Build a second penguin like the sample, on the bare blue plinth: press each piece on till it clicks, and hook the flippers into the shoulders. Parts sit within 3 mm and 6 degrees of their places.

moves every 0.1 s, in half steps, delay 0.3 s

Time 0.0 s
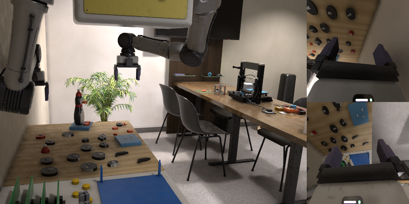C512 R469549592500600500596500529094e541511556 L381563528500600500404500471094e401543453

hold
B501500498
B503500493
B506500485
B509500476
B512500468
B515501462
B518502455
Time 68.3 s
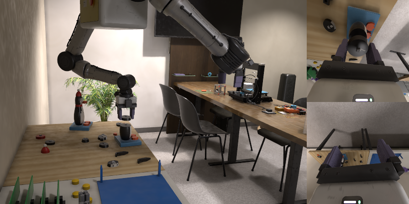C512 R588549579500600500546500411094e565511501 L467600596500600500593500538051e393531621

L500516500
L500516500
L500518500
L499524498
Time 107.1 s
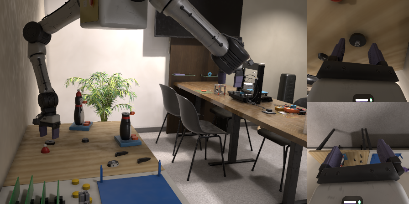C512 R588549579500600500546500411094e565511501 L377621581500600500408500538063e358499605

L500516500
L502530501
L505534503
L502530501
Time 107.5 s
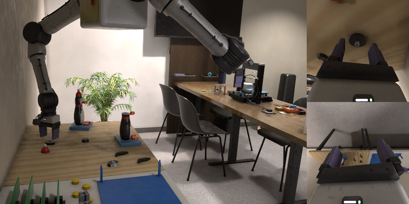C512 R588549579500600500546500411094e565511501 L376622582500600500408500539063e359500605

L500522500
L498512501500500500460
L500504500500500500460
L498502501500500500460
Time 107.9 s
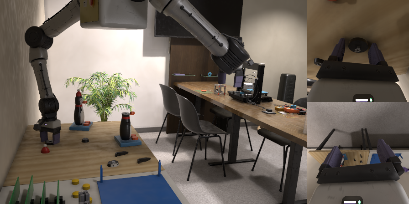C512 R588549579500600500546500411094e565511501 L377629582500600500408500539063e362505603

L500500500
hold
L500500500500500500460
L500500500500500500460
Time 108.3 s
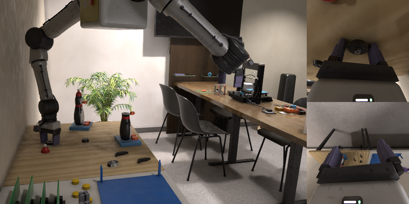C512 R588549579500600500546500411094e565511501 L377629582500600500408500539057e362505602

L500500500500500500490
L500496500500500500490
L504472501500504500490
L513444502500508500500
L544424508500516500500e483460563
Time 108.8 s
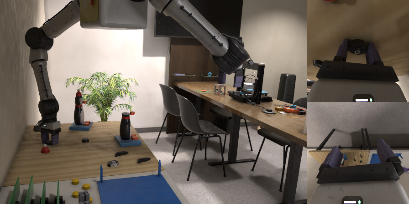C512 R588549579500600500546500411094e565511501 L377629582500600500408500539048e362505602

L574420512500522500500e496472580
L601426517500526500500e511488580
L609434517500528500500e520502571
L613440516499528498500e528514561
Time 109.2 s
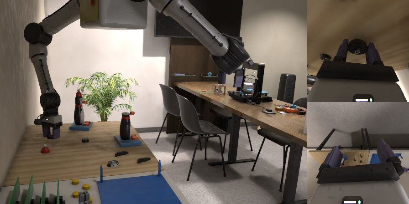C512 R588549579500600500546500411094e565511501 L383617583500600500411500546048e359498614

L615442517499528498500
L616444519500528500500
L618448518500528500500
L617454516500528500500
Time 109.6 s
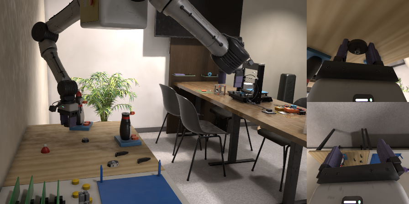C512 R588549579500600500546500411094e565511501 L405604586500600500422500562048e364500627

L620458518500528500500e556554528
L622462519500528500500e565560525
L623466521500528500500
L624468519500528500500
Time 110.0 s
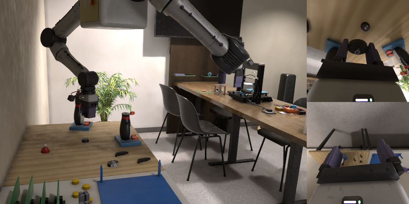C512 R588549579500600500546500411094e565511501 L429593590500600500436500577048e373509633

L620470518500526500500
L602472514500522500500
L578478511499518498500
L541488507
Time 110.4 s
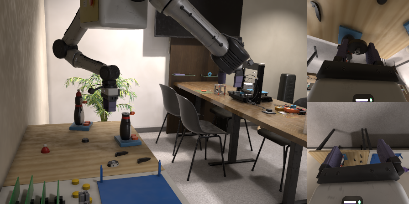C512 R588549579500600500546500411094e565511501 L454586594500600500453499588048e389522635

hold
L500500500
hold
L502504499
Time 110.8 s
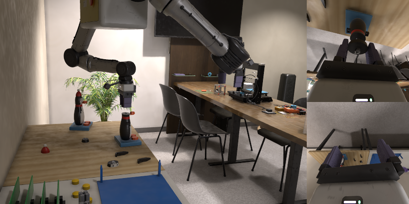C512 R588549579500600500546500411094e565511501 L468582596500600500462500592048e397527636

L501516502
L501528502501502502500
L500532500
L500530500500500500500
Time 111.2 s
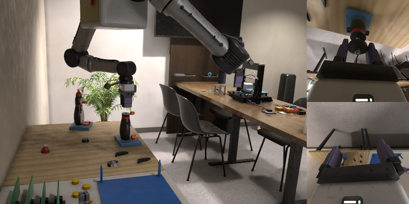C512 R588549579500600500546500411094e565511501 L468583596500600500462500592048e397527636

L500524500
L500518500
L500516500
L500516500
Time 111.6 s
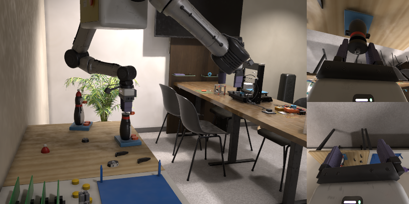C512 R588549579500600500546500411094e565511501 L468589596500600500462499593048e398528634

L498520501
L498526501
L498526501
hold
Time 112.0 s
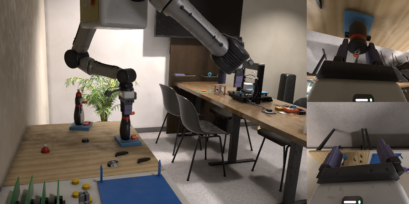C512 R588549579500600500546500411094e565511501 L468591596500600500462500593048e398528634

hold
L500514500e504500507
L500504500500500500510
L500502500500500500509
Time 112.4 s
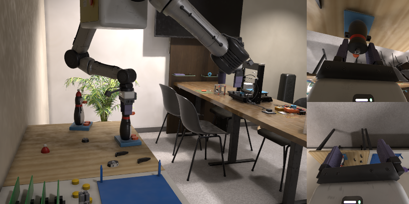C512 R588549579500600500546500411094e565511501 L468591596500600500462500593048e398528634

hold
hold
hold
L500500500
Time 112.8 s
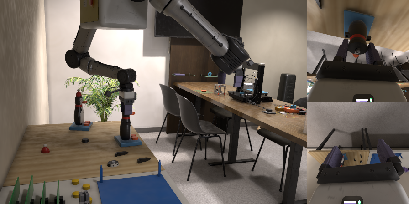C512 R588549579500600500546500411094e565511501 L468591596500600500462500593048e399528635

L500494500500502500500
L500468494500508500500
L498444480500518500500
L494444435500536500500
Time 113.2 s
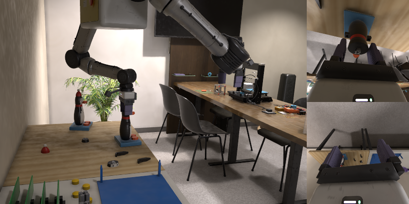C512 R588549579500600500546500411094e565511501 L468591596500600500463500593057e399528635

L489466391500552500506
L489504366498560501500
L490536370498562501500
L489566382500562500500
